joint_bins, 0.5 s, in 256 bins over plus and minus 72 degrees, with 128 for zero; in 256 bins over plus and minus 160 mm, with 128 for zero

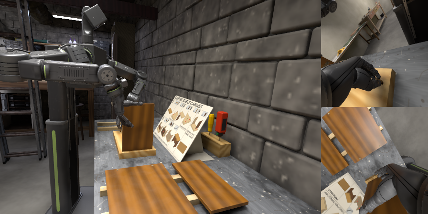R joints 114 114 -122 130 -97 61 -14, 379 -382 230, 77 48 -42, -36 -22 -91, 81, tips 13 -10 103, 18 89 104, 3 90 105, -11 90 102, -24 88 86. L joints 73 25 -119 116 80 -30 -32, 255 -30 60, -2 -4 -100, 47 88 -5, 2, tips 13 -31 105, 20 -45 105, 6 -46 105, -8 -34 54, -18 -33 49. Torso joints 780. Base. Camera 444 -1114 406, 5 98 -19, 100 -4 5

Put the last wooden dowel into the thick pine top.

128 128 128 128 128 128 128 255 128 128 128 128 128 128 128 128 128 128 128 128 128 128 128 127 127 128 126 128 129 126 0 128 128 128 128 127 128 128 128 128 128 128 128 128 128 128 128 128 128 128
